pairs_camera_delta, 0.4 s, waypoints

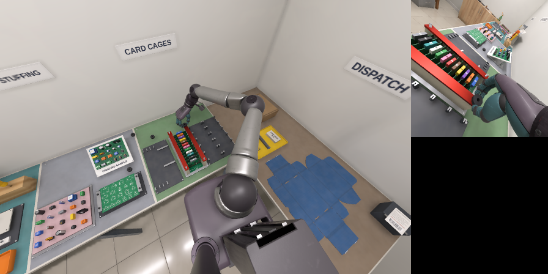R -138 -86 914, 0 55 83, -82 48 -31, 21, tips 15 29 124, 23 66 125, 6 65 125, -10 43 56, -22 42 51. Base. Camera 824, 0 -55 -84

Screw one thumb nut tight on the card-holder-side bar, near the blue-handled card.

position x=+0 y=+2 z=+5 grip=-15 thumb thumb_x=+2 thumb_y=+14 thumb_z=-4 index index_x=-1 index_y=-9 index_z=-3 middle middle_x=+0 middle_y=-6 middle_z=-2 ring ring_x=+0 ring_y=+0 ring_z=+0 little little_x=+0 little_y=+0 little_z=+0
